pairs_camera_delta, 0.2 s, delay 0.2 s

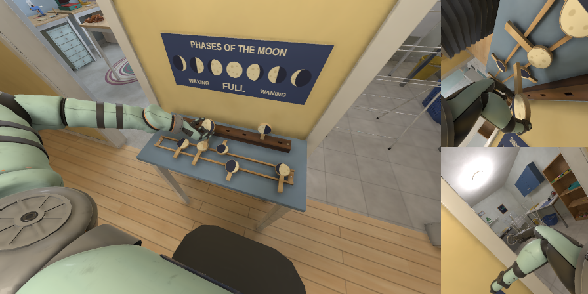R 354 -187 151, -28 -74 61, 96 -24 16, 81, tips 13 -10 103, 18 89 104, 3 90 105. L -52 -82 585, 64 -45 63, -57 -82 0, 33, tips 13 -8 104, 13 -70 105, 5 -38 52. Base. Head 20 46. Camera 1347, -5 -59 -81

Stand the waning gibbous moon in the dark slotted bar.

R: position x=+0 y=+0 z=+0 | L: position x=+100 y=-10 z=-21 rotation rx=+24.2 ry=+6.0 rz=-5.1 grip=-15 thumb thumb_x=+1 thumb_y=-11 thumb_z=-1 index index_x=+1 index_y=+11 index_z=-1 middle middle_x=+0 middle_y=+0 middle_z=+0 | base forward=+0 left=+0 turn_left=+0.0
